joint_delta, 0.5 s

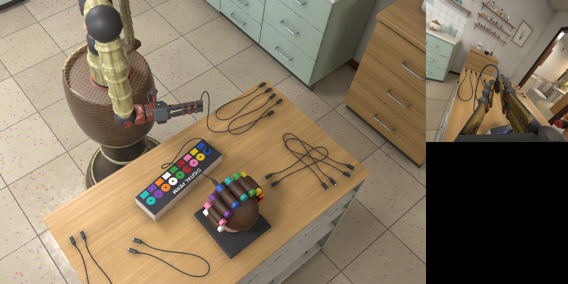R joints 35 15 41 125 93 84 -32, 450 44 1056, 61 79 -11, 71 -47 52, 12. Torso joints 262. Base. Camera 1104 -831 2437, -30 46 -83, 82 58 2

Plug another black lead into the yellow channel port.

R582584552523741592635488
